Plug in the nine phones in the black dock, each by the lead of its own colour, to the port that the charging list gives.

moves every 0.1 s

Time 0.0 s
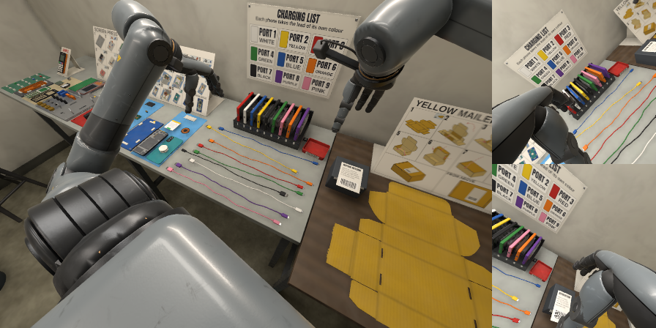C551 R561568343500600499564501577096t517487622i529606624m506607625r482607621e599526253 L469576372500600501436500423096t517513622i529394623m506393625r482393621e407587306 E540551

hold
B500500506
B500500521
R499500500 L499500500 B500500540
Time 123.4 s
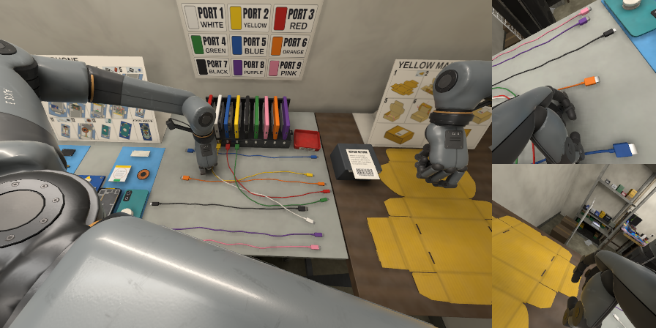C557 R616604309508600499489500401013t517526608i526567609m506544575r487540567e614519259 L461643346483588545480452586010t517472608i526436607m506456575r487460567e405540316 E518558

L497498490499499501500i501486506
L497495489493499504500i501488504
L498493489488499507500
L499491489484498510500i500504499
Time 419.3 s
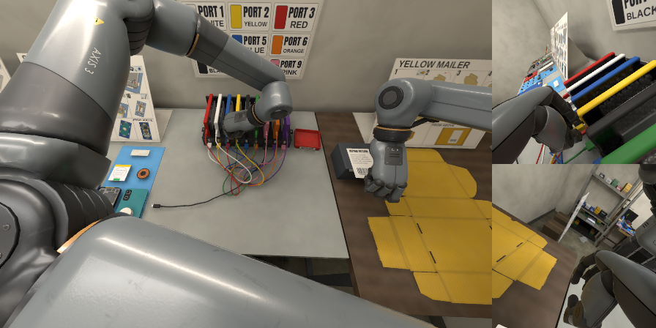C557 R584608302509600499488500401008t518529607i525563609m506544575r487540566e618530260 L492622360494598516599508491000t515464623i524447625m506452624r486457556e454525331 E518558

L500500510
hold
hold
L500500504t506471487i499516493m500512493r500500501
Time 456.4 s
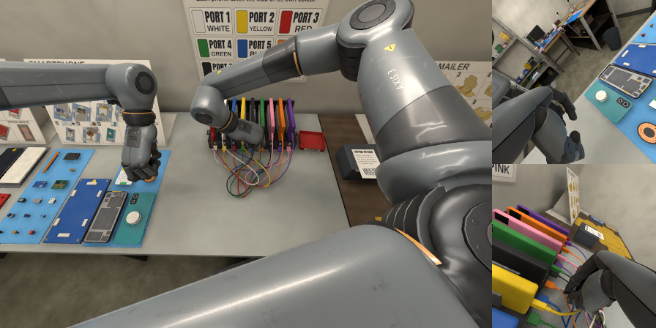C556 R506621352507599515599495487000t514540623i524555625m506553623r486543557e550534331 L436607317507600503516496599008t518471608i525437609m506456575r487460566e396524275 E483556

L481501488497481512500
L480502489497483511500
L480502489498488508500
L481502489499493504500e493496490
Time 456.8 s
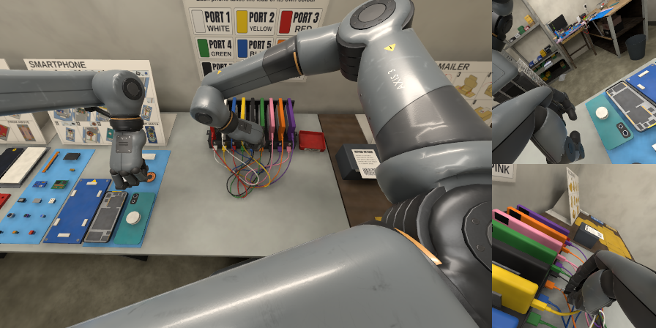C556 R506621352507599515599495487000t514540623i524555625m506553623r486543557e550534331 L426608312492600500495500600008t518471608i525437609m506456575r487460566e393523272 E483556

L483501491499497502500
L486500493
L491500495500500500500
L495500497
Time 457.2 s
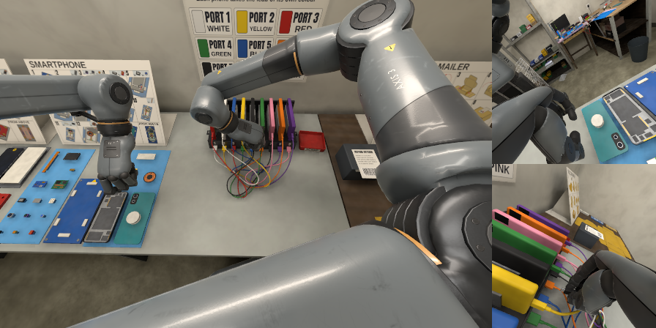C556 R506621352507599515599495487000t514540623i524554625m506553623r486543557e550534331 L421608309492600499493500600008t518471608i525437609m506456575r487460566e390522268 E483556

hold
L499500499
hold
L500500500
R500500501
R500500505501503499500
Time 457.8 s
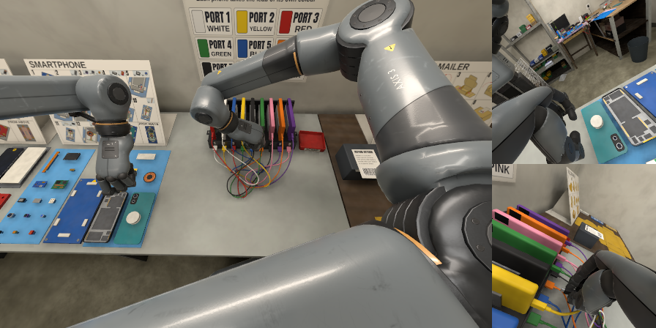C556 R506621352507599515599495487000t514540623i524554625m506553623r486543557e550534331 L421608309492600499493500600008t518471608i525437609m506456575r487460566e390522268 E483556

R500501509501506499500
R500501511501508499500
R500501511501508499500
R499501509501507500500
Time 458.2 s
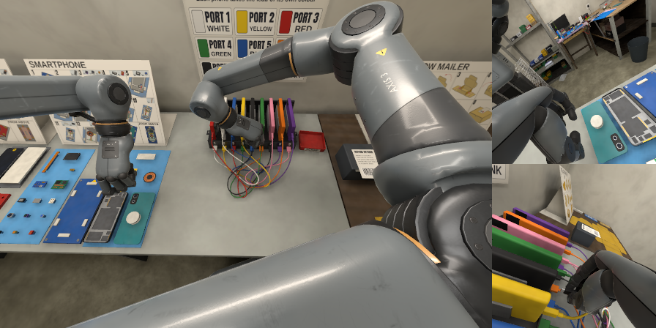C556 R506622356511598515597493476000t513540623i524554625m506553623r486543557e547536331 L421608309492600499493500600008t518471608i525437609m506456575r487460566e390522268 E483556

R499501508501507500500
R500501506
R500500505
R500500505
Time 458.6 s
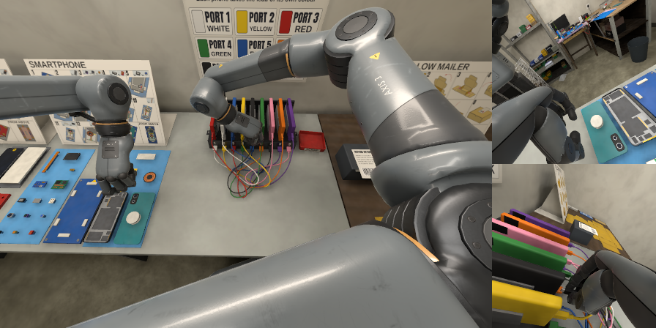C556 R506622359512598515595493470000t513540623i524554625m506553623r486543557e546537331 L421608309492600499493500600008t518471608i525437609m506456575r487460566e390522268 E483556

R500499504
R501500503
R500500504
R500500504
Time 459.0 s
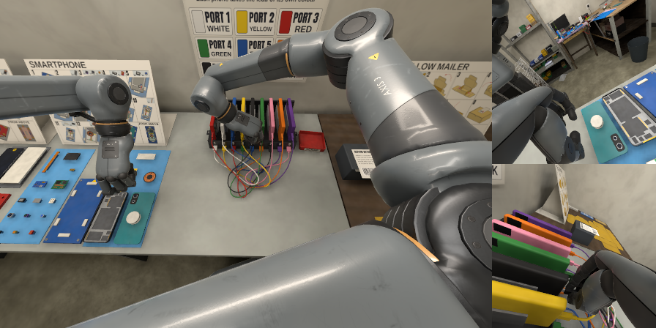C556 R506622361512598515595493470000t513540623i524554625m506553623r486543557e546538332 L421608309492600499493500600008t518471608i525437609m506456575r487460566e390522268 E483556

R500500505
R500500507
R500499508
R501499510
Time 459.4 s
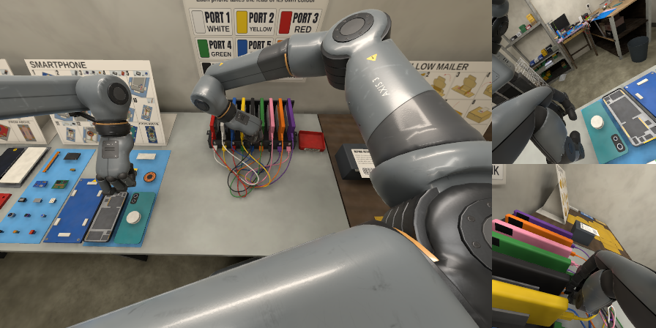C556 R506622361512598515595493470000t513540623i524555625m506553623r486543557e545538332 L421608309492600499493500600008t518471608i525437609m506456575r487460566e390522268 E483556

R501500511
R500500511
R500500509
R500499509
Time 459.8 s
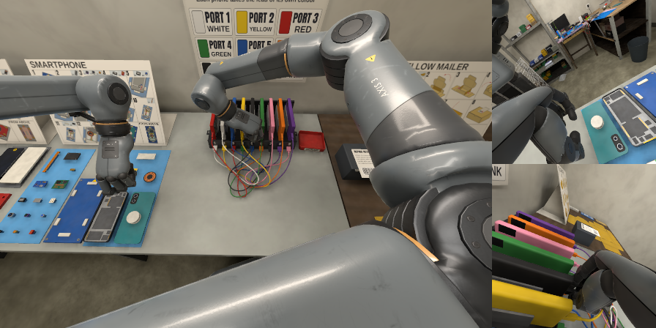C556 R506622363512598514595493470000t512541622i524555625m506554624r486543557e545538332 L421608309492600500493500600008t518471608i525437609m506456575r487460566e390522268 E483556

hold
hold
R500500505501500500500
R501499501t507521491i499488494m500491495r500499502
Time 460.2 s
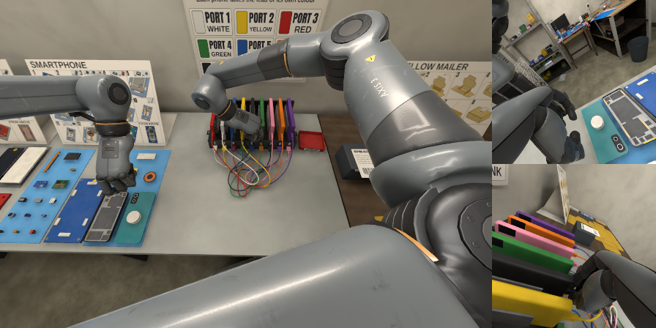C556 R506622363512598515595493470000t513541622i524555625m506554624r486543557e545538332 L421608309492600500493500600008t518471608i525437609m506456575r487460566e390522269 E483556

R500499501500500500500t505505498i500500499m500500499r500499505
Rt504493501i501508501m500507501r500497507
R500499501t504491501i501506500m500507501r500498507
Rt503490501i500504499m500506501r500499505
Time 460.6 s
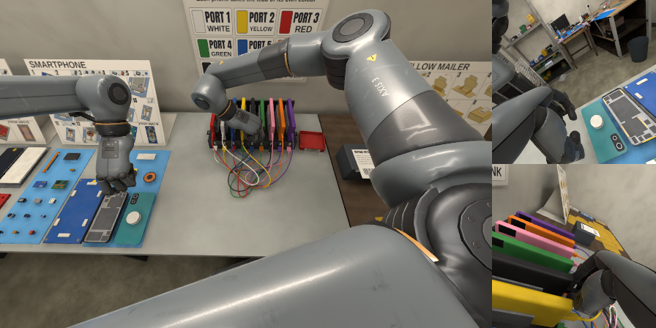C556 R506622362512598515595493470008t517536623i525561626m506559624r487540564e545538332 L421608309492600499493500600008t518471608i525437609m506456575r487460566e390522268 E483556

Rt501495501i500501499m500505501
hold
hold
Rt500499500
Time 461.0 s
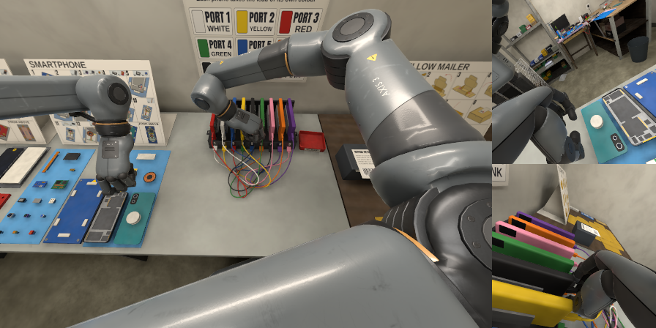C556 R506622362512598515595493470014t517532624i525562625m506561625r487540566e545538331 L421608309492600499493500600008t518471608i525437609m506456575r487460566e390522268 E483556

Rm500503500
R501497499t500498500i500501500m500505500
R501491497t501497500
R502481492500502500500
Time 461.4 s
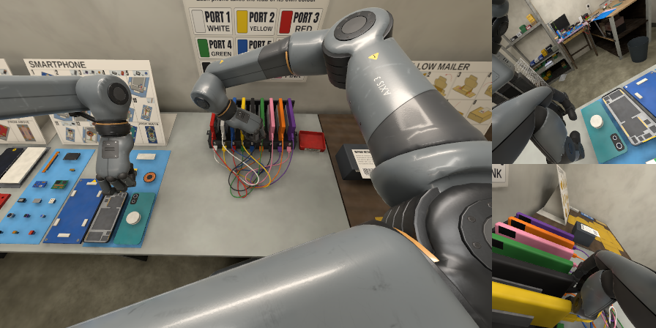C556 R506621362512598515595493470016t517530624i525563625m506563624r487540567e546537331 L421608309492600499493500600008t518471608i525437609m506456575r487460566e390522267 E483556

R505471484500505500500e509477497
R513468477500510501500t500501500m500499500e518472495
R524472474500516502500m500497500e532482495
R534480475499521502500
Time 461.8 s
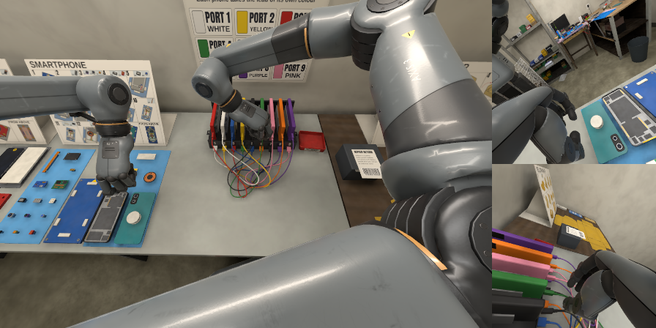C556 R512608354512598514590495457017t517530624i525563625m506565625r487540567e555528330 L421608309492600499493500600008t518471608i525437609m506456575r487460566e390522268 E483556

R542487478499523502500m500498500
R546493481499523502500
R548497482499523502500
R548499483499523502500
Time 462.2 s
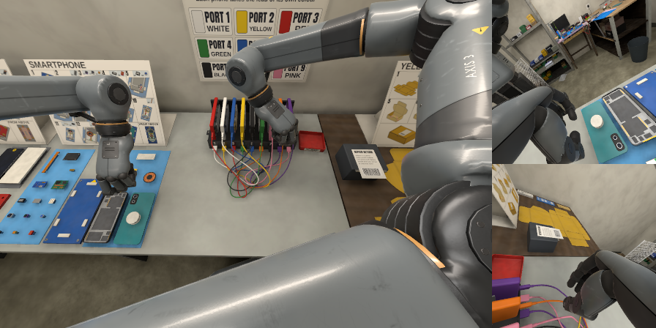C556 R530604345513599510571498429016t517530624i525563625m506563625r487540567e576526324 L421608309492600499493500600008t518471608i525437609m506456575r487460566e390522268 E483556

R548501484499523502500
R549502484499524501500
R549503485499523501500
R548503485500523502500
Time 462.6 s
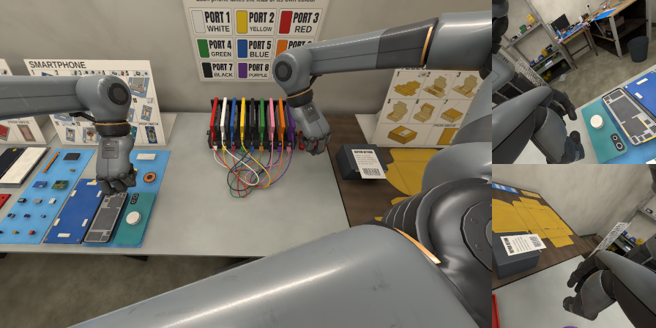C556 R551605338513599505543499410016t517530624i525563625m506563625r487540567e596526311 L421608309492600499493500600008t518471608i525437609m506456575r487460566e390522268 E483556

R548504484500523502500
R548504483499522502500
R547504482499522502500
R545504481500521502500
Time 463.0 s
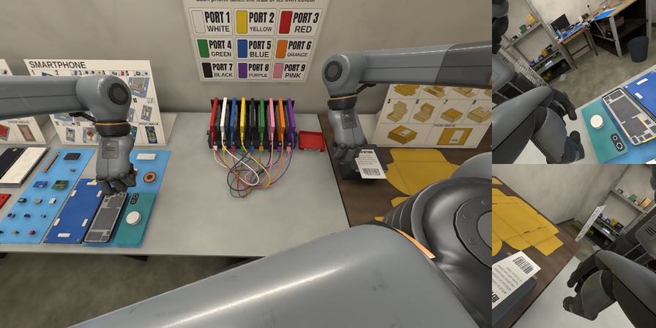C556 R572607330510599501510500400016t517530624i525563625m506563625r487540567e610527294 L421608309492600499493500600008t518471608i525437609m506456575r487460566e390522268 E483556

R543504478500518501500
R537503477500512501500
R528502478500506500500
R518502481
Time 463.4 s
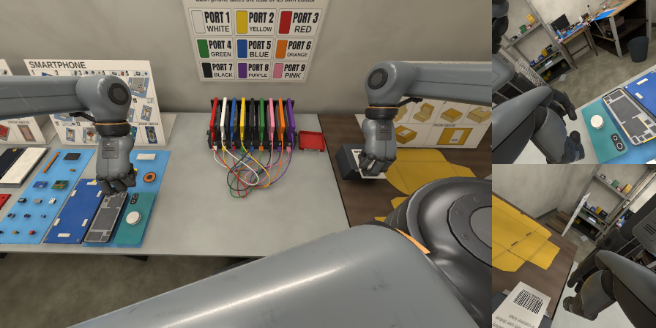C556 R588608321508600499490500400016t517530624i525563625m506563625r487540567e617526277 L421608309492600499493500600008t518471608i525437609m506456575r487460566e390522268 E483556

R510501487
R505500493
hold
hold
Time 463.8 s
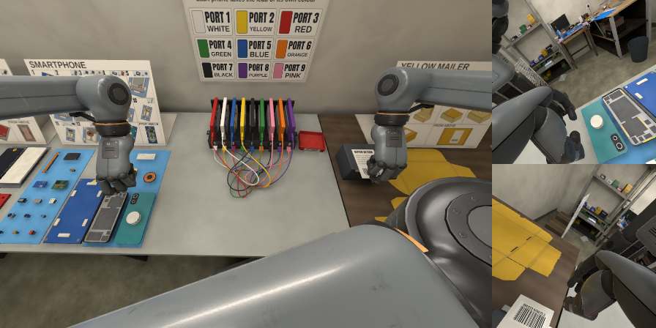C556 R591608317509600499490500400016t517530624i525563625m506563625r487540567e618526272 L421608309492600499493500600008t518471608i525437609m506456575r487460566e390522268 E483556

R500500500500501500500
hold
R498497500 L496499500
R494492502 L489497499
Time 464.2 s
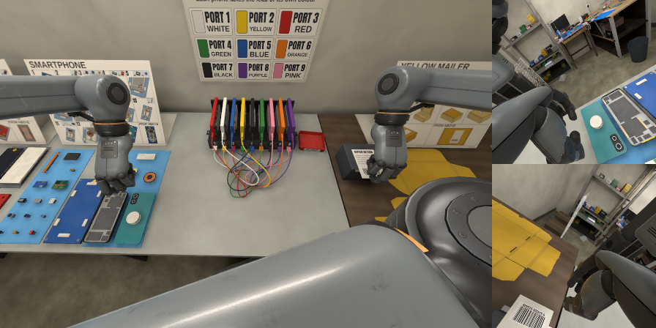C556 R590607317509600499489500401016t517530624i525563625m506563625r487540567e618526272 L419608309492600499493500600008t518471608i525437609m506456575r487460566e390522268 E483556

R484488505500498500500 L476494497
R469488510500494500500 L461490494
R456490514500489499500 L451488488
R448493516501483498500 L447487479
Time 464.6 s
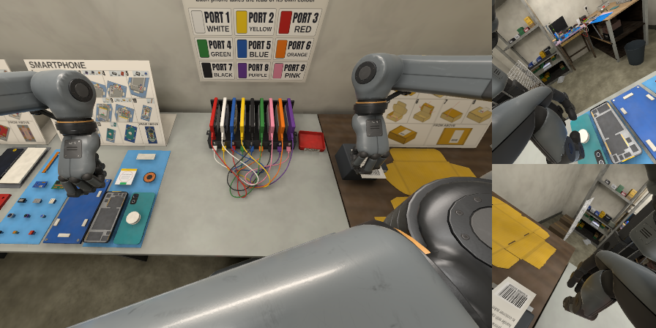C556 R576603322510600500502500400016t517530624i525563625m506563625r487540567e616526281 L402603305492600500493500600008t518471608i525437609m506456575r487460566e385521259 E483556

R445497517501479499500e477497550 L454490473e486493463
R446499516501478499500e470495552 L467494470
R447499517502477499500 L479497474
R447501517502477499500 L488499482
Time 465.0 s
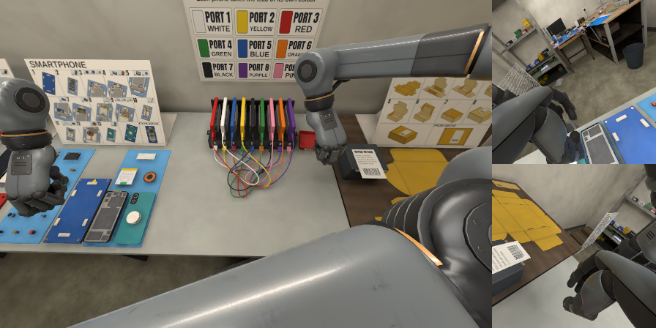C556 R552602329511599506535502406016t517530624i525563625m506563625r487540567e603525303 L389601294492600500493500600008t518471608i525437609m506456575r487460566e380519244 E483556

R446502517502477499500 L494500490
R446502517502477499500
R446502517502477499500
R446502517502477499500e446500529
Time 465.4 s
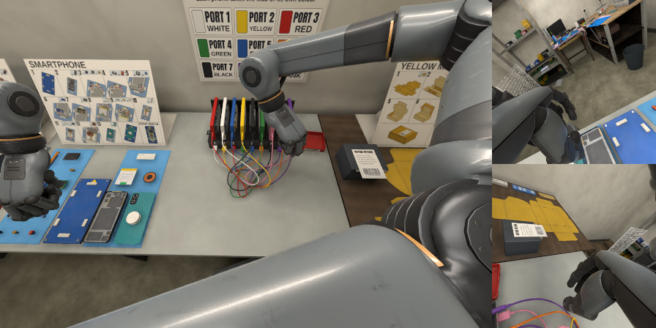C556 R529603337510599511565502424016t517530624i525563625m506563625r487540567e582525321 L388601292491600499493500600008t518471608i525437609m506456575r487460566e379519241 E483556

R446502517502477499500e444499523
R447502517502477499500
R447503517502477499500
R447504518502477499500
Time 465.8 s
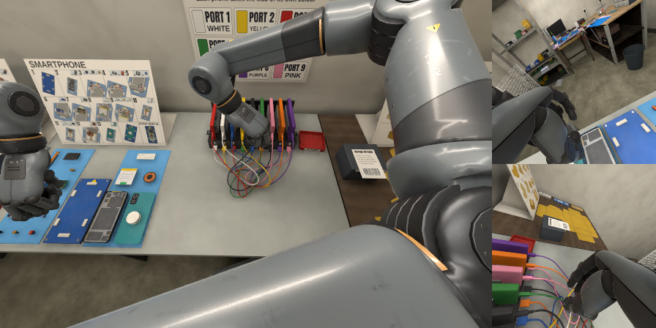C556 R505605345508598516587501451016t517530624i525563625m506563625r487540567e558526329 L388601292491600499493500600008t518471608i525437609m506456575r487460566e379519241 E483556

R448505519502477499500e443496501
R448505519502477499500e444495496
R449507520502479499500e449502493
R451511521502481500500e454511492
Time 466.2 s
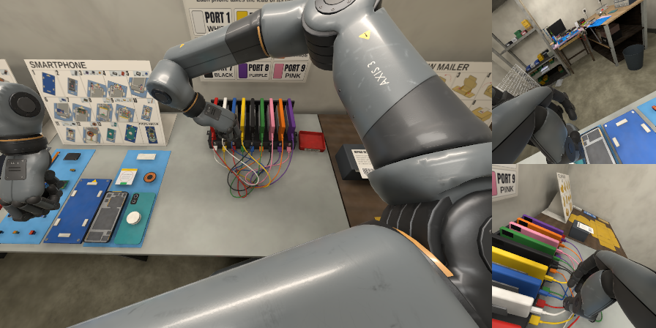C556 R482608353504598519598500481016t517530624i525563625m506563625r487540567e534527328 L388601292491600499493500600008t518471608i525437609m506456575r487460566e379519241 E483556

R459514522502486500500
R470516520501492500500 L501499500
R482516516501496501500
R492513511
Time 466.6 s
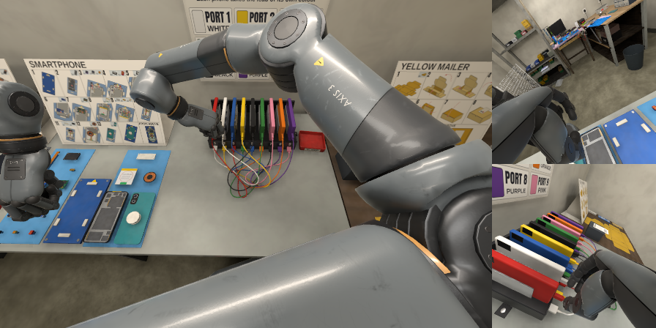C556 R470614360502598520600500492016t517530624i525563625m506563625r487540567e519534325 L388601292491600499493500600008t518471608i525437609m506456575r487460566e379519241 E483556

R499508507
R501503503
hold
hold
hold
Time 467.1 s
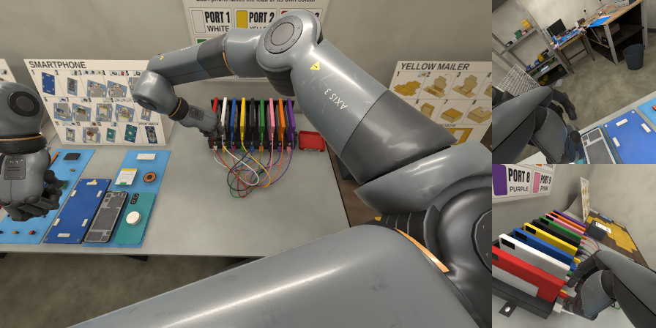C556 R470616361501598521600500492016t517530624i525563625m506563625r487540567e518536324 L388601292491600499493500600008t518471608i525437609m506456575r487460566e379519241 E483556

hold
R500502501
R500504501
R501508501
R501511501
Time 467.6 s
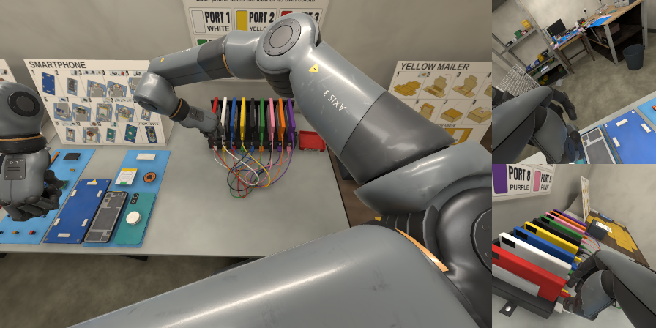C556 R470618362501598521600500492016t517530624i525563625m506563625r487540567e518537324 L388601292491600499493500600008t518471608i525437609m506456575r487460566e379519241 E483556

R501511501
R501509502
R500507501
R500504500
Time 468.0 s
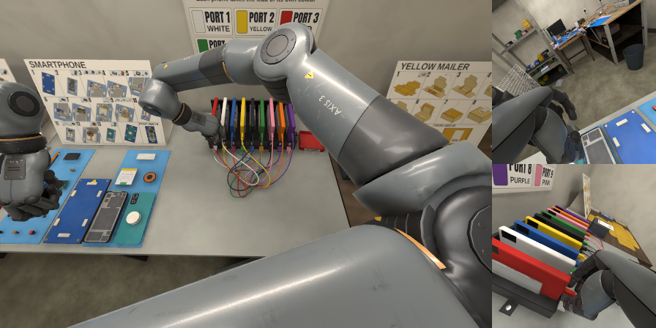C556 R470622362501598521600500492016t517530624i525563625m506563625r487540567e517540324 L388601292491600499493500600008t518471608i525437609m506456575r487460566e379519241 E483556

hold
hold
Rt500505500i500495500m500495500
hold
Rt500505500i500495500m500495500
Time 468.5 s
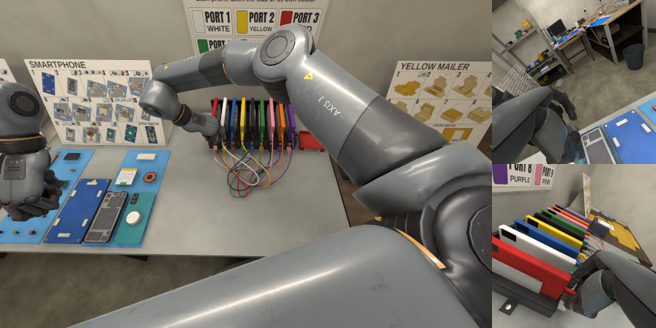C556 R470622362501598521600500492009t517534624i525559625m506559625r487540567e517540324 L388601292491600499493500600008t518471608i525437609m506456575r487460566e379519241 E483556

R500500500t500505500i500495500m500495500
Rt500505500i500495500m500495500
Rt500501500i500499500m500494500
Rt501513496i499493498m500493497r500500499
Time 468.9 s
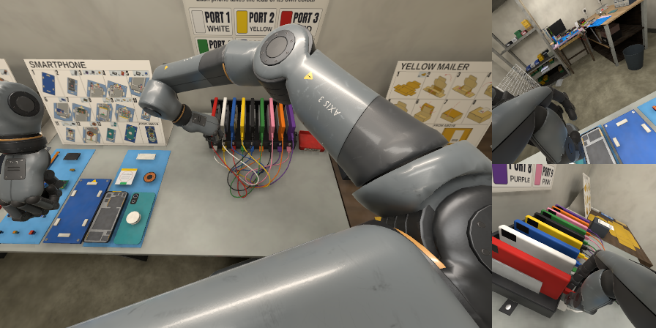C556 R470622362501598521600500492003t517536624i524556625m506555626r487540567e517540324 L388601292491600499493500600008t518471608i525437609m506456575r487460566e379519241 E483556

Rt503526489i499486494m500488493r500500497
Rt504535483i498481492m500484490
Rt504533484r500500497
Rr500500497
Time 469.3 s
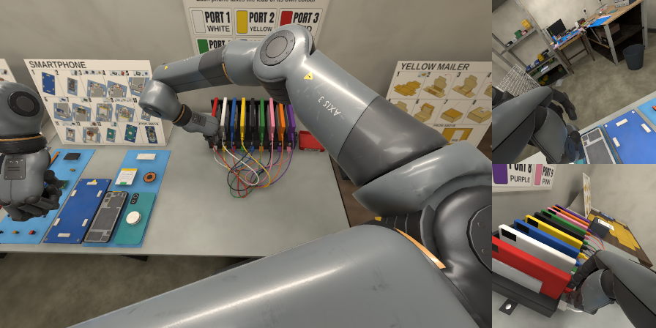C556 R470622362501598521600500492000t517539623i524556625m506551623r487540563e517540324 L388601292491600499493500600008t518471608i525437609m506456575r487460566e379519241 E483556

Rm500488493r500500497
Rr500500497
hold
Rr500501497
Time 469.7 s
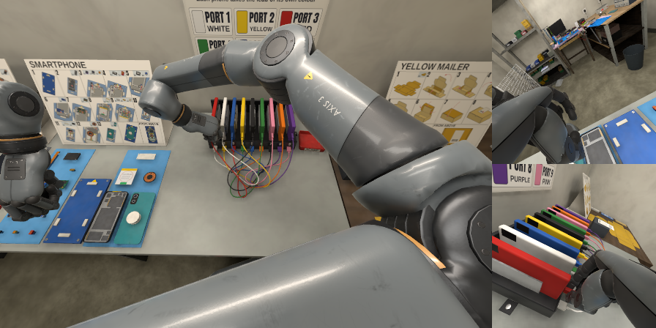C556 R470622362501598521600500492000t517539623i524556625m506551623r487540560e517540324 L388601292491600499493500600008t518471608i525437609m506456575r487460566e379519241 E483556

hold
hold
R500500502r500501499
hold
R501500503
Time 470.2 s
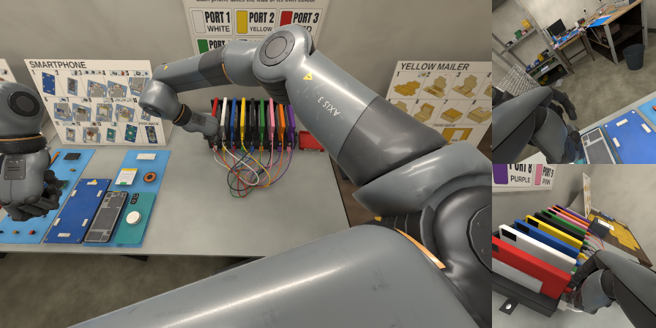C556 R470622362501598521600500492000t517539623i524556625m506551623r487542557e517540324 L388601292491600499493500600008t518471608i525437609m506456575r487460566e379519241 E483556

R501501505
R501501506501500500500
R501500506
hold
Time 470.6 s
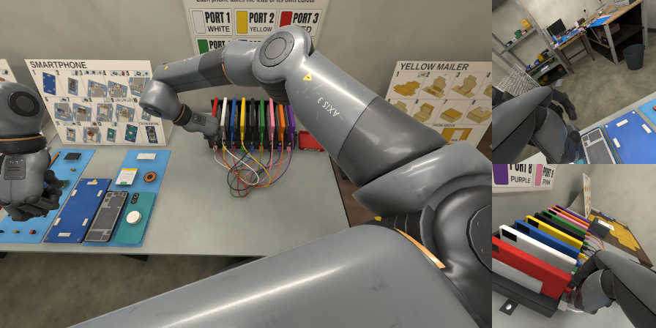C556 R470622363501598521600500492000t516540623i524556625m506551623r487542557e517541325 L388601292491600499493500600008t518471608i525437609m506456575r487460566e379519242 E483556

hold
R500500503t504528487i499483493m500490494
R500499501t503515494i499493497m500498498r500499504
Rt501499499i500502499m500507501r500499505
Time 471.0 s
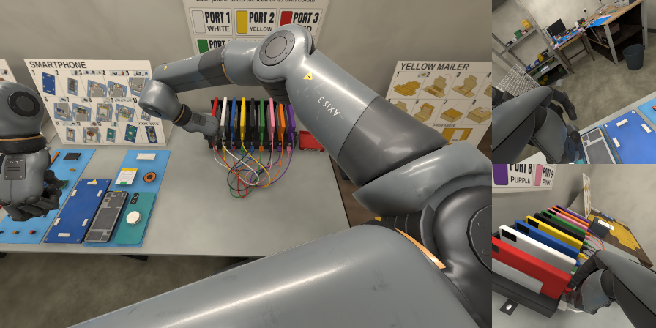C556 R470622362501598521600500492000t517539623i524557625m506553623r487541559e517540324 L388601292491600499493500600008t518471608i525437609m506456575r487460566e379519241 E483556

Rt500493500i501505499m500510501r500499505
Rt500491500i500505499m500510501r500500506
Rt500493501m500508502r500499505
R500500500t500497501m500503501
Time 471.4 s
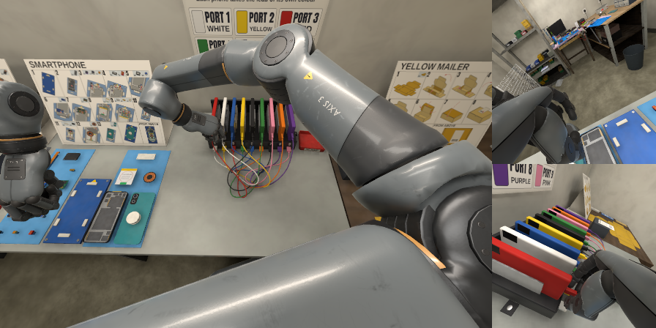C556 R470622363501598522600500492015t517531623i525562624m506563625r487540566e517540324 L388601292491600499493500600008t518471608i525437609m506456575r487460566e379519241 E483556

Ri500500501m500500501
R500499499i500501500m500501500
R501493498
R502485494500501500500m500500499
R507475486499504500500
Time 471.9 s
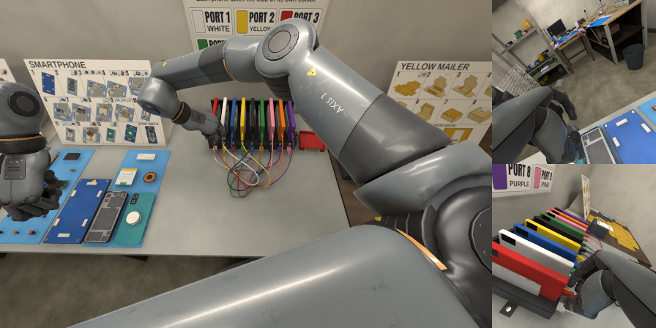C556 R471619361501598522600500491016t517531624i525563624m506564625r487540567e518538324 L388601292491600499493500600008t518471608i525437609m506456575r487460566e379519241 E483556

R515468479499508500500
R530470476499514501500
R544478475498520501500
R552486478498523501500
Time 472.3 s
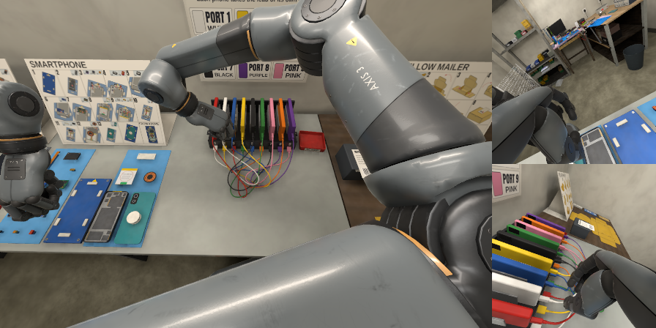C556 R483607352504598520596502472016t517531624i525563624m506563624r487540567e532528328 L388601292491600499493500600008t518471608i525437609m506456575r487460566e379519241 E483556

R556492482498523502500
R558496484497523501500
R558498485497524501500
R558500486498524501500e556496492
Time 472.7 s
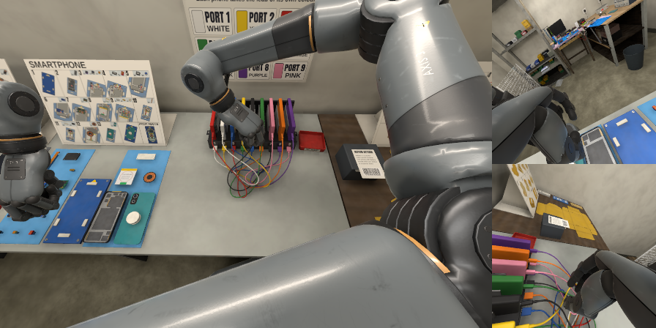C556 R507604344508598516581503442015t517531624i525563624m506563624r487540567e557525329 L388601292491600499493500600008t518471608i525437609m506456575r487460566e379519241 E483556

R559501487498523501500e557495486
R559501487497523501500
R560502487497524501500
R559503487498524501500
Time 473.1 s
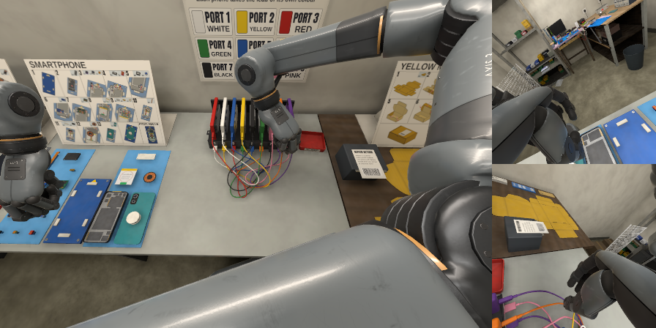C556 R532605338510599510556503417015t517531624i525563624m506563624r487540567e582524321 L388601292491600499493500600008t518471608i525437609m506456575r487460566e379519241 E483556

R559504487498523502500
R558504487498523502500
R558504486498523501500
R557504485498523501500
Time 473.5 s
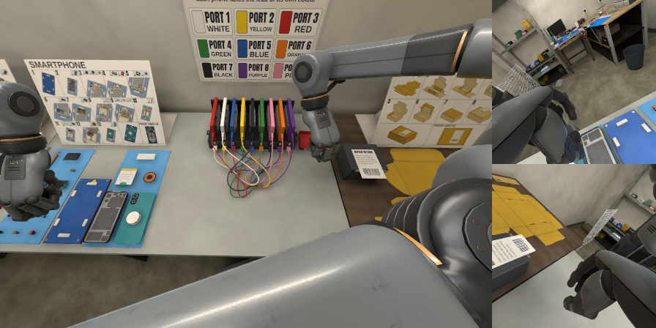C556 R557606333510599505525502403015t517531624i525563624m506563624r487540567e603525304 L388601292491600499493500600008t518471608i525437609m506456575r487460566e379519241 E483556

R557504484498522501500
R555504481498520501500
R551503479498517500500
R541503478499511500500
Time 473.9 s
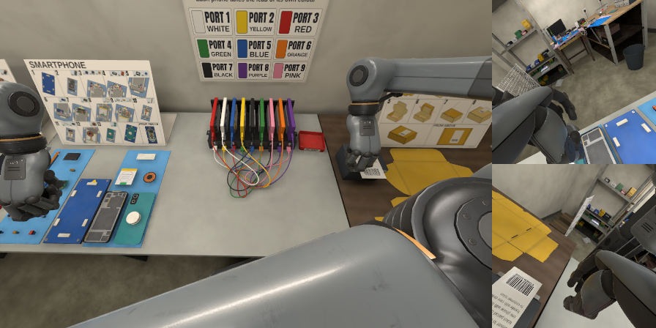C556 R581608324508600499494500400015t517531624i525563624m506563624r487540567e615527283 L388601292491600499493500600008t518471608i525437609m506456575r487460566e379519241 E483556

R531502479500505500500
R519501484
R509500489
R503500495
